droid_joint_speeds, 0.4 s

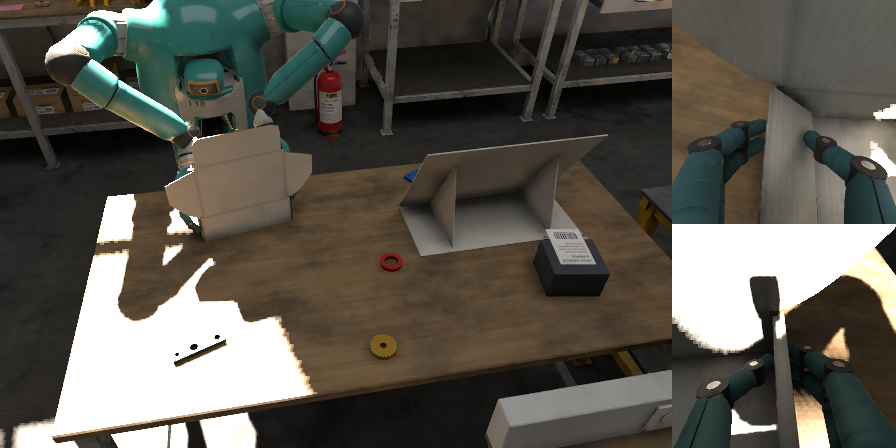R joints 110 41 -120 112 -147 65 32, 554 -114 32, 75 -7 -66, -2 -100 8, 5, tips 0 -16 144, 12 6 147, -12 6 147. L joints 109 48 -109 115 -132 61 21, 527 99 55, 60 0 -80, 4 -100 3, 39, tips 0 30 145, 12 -25 146, -12 -27 146. Torso joints 471. Base. Camera 1597 -117 902, -71 24 -66, 33 94 0

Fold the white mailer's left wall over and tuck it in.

[0.00, 0.00, 0.00, 0.00, 0.00, 0.00, 0.00, 1.00, 0.000, 0.000, 0.000, 0.000, 0.000, 0.000, 0.000, 0.000, 0.000, -0.09, -0.08, -0.05, 0.03, -0.42, 0.22, 0.22, 0.77, 0.000, -0.007, -0.002, 0.000, 0.007, 0.000, 0.000, 0.007, 0.000, 0.000, 0.000, 0.000, 0.000]
